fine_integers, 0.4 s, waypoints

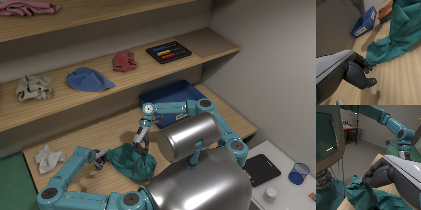R 392 -7 197, -47 -7 -88, -15 99 0, 0, tips 12 42 124, 21 47 124, 3 50 126. L 509 190 103, 0 0 -100, -62 78 0, 25, tips 15 -27 124, 21 -67 125, 4 -67 126. Base. Camera -402 471 1311, 63 -43 -65, -53 -85 4
39165,-739,19698,1934,-26364,501,0,1232,4215,12436,2114,4678,12439,316,5019,12574,50852,19016,10277,-10301,29629,-22,2453,1497,-2713,12439,2124,-6675,12547,419,-6656,12560,0,0,0

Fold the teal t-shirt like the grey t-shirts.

39169,-734,19740,1903,-26361,487,0,1929,7738,10547,1806,2631,11290,467,3701,11810,50792,18980,10278,-10282,29672,4,2444,1536,-2723,12381,2121,-6686,12525,421,-6672,12578,3262,0,0
